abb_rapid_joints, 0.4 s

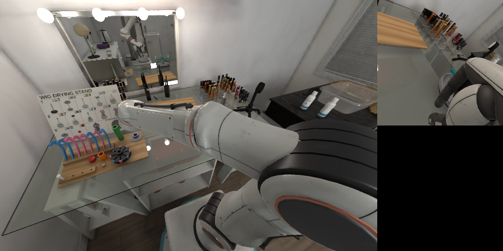R joints -31 -13 125 -72 91 75, 454 50 144, 1 -13 -99, 54 -84 12, 3, tips 21 48 177, 22 84 178, 9 62 106, -14 57 94, -31 55 85. Torso joints 317. Base. Camera 18 128 632, 68 -25 -69, -34 -94 0
MoveAbsJ [-31.2,-13.4,125.1,-72.2,90.7,75.3], vmax, fine, tool0;
g_MoveTo 3.1;
Set_thumb [21.4,48.5,176.8];
Set_index [22.3,84.0,177.9];
Set_middle [8.9,61.7,105.7];
Set_ring [-14.2,57.1,93.8];
Set_little [-30.6,55.3,84.6];
Set_torso [316.9];
Set_base [0.0,0.0,0.0];

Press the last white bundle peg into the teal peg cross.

MoveAbsJ [-45.4,-2.6,116.4,-70.9,93.4,79.3], vmax, fine, tool0;
g_MoveTo 3.4;
Set_thumb [21.4,48.2,176.9];
Set_index [22.6,84.3,178.2];
Set_middle [8.7,61.7,104.9];
Set_ring [-14.3,57.1,94.0];
Set_little [-30.2,55.3,84.6];
Set_base [0.1,0.0,0.0];
